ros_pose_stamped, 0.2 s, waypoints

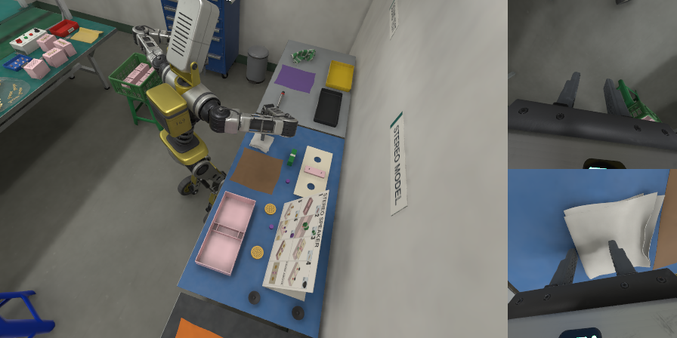R 393 -197 809, -4 -2 -100, -87 -48 4, 52. L 330 359 952, 0 0 -100, -85 52 0, 40. Base. Camera -367 -807 1932, 41 35 -84, 74 -67 8
right_pose: {position: {x: 0.3930, y: -0.1970, z: 0.8086}, orientation: {x: 0.861, y: -0.508, z: -0.012, w: 0.018}}
right_gripper: {position: 0.0519}
left_pose: {position: {x: 0.3299, y: 0.3591, z: 0.9523}, orientation: {x: 0.489, y: -0.872, z: 0.001, w: 0.000}}
left_gripper: {position: 0.0401}
base: {forward: 0.0000, left: 0.0000, turn_left: 0.000}

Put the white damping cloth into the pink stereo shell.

right_pose: {position: {x: 0.3926, y: -0.1972, z: 0.7954}, orientation: {x: 0.861, y: -0.507, z: -0.011, w: 0.017}}
left_pose: {position: {x: 0.3299, y: 0.3594, z: 0.9521}, orientation: {x: 0.489, y: -0.872, z: 0.001, w: 0.000}}
base: {forward: -0.0001, left: 0.0000, turn_left: 0.000}
